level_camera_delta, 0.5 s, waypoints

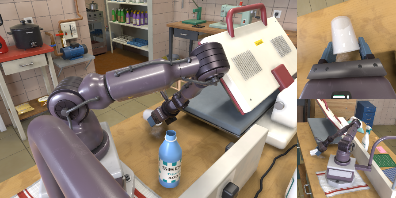R 26 502 736, -42 76 50, 77 0 64, 61. Camera 533, -1 48 87, 100 2 0

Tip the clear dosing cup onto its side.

R501503499503501502521
